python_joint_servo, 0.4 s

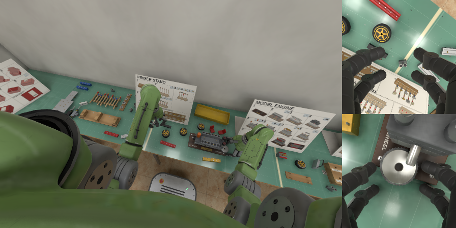R joints 24 -5 33 61 147 129 91, 419 -285 22, -12 30 -95, 94 34 0, 60, tips 18 -38 146, 18 38 146, -18 38 146, -18 -38 147. L joints -2 -45 88 66 55 -141 -4, 401 189 192, -1 0 -100, -50 87 1, 38, tips 19 27 146, 18 -27 146, -18 -26 146, -18 27 147. Torso joints 812. Base. Camera 98 17 843, 50 13 -85, 26 -97 0
right.servo_j([0.421, -0.089, 0.580, 1.071, 2.572, 2.251, 1.589])
right.gripper.move(0.060)
right.move_thumb(0.018, -0.038, 0.146)
right.move_index(0.018, 0.038, 0.146)
right.move_middle(-0.018, 0.038, 0.146)
right.move_ring(-0.018, -0.038, 0.147)
left.servo_j([-0.028, -0.786, 1.527, 1.158, 0.951, -2.458, -0.066])
left.gripper.move(0.038)
left.move_thumb(0.019, 0.027, 0.146)
left.move_index(0.018, -0.027, 0.146)
left.move_middle(-0.018, -0.026, 0.146)
left.move_ring(-0.018, 0.027, 0.147)
torso.move(0.812)
base.move(0.000, 0.000, 0.000)

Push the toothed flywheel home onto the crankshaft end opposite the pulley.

right.servo_j([0.421, -0.085, 0.571, 1.072, 2.582, 2.237, 1.600])
right.gripper.move(0.048)
right.move_thumb(0.018, -0.030, 0.146)
right.move_index(0.018, 0.030, 0.146)
right.move_middle(-0.018, 0.030, 0.146)
right.move_ring(-0.018, -0.029, 0.147)
left.servo_j([-0.029, -0.782, 1.527, 1.154, 0.952, -2.459, -0.065])
left.move_index(0.018, -0.027, 0.147)
left.move_middle(-0.018, -0.027, 0.147)
left.move_ring(-0.018, 0.026, 0.146)
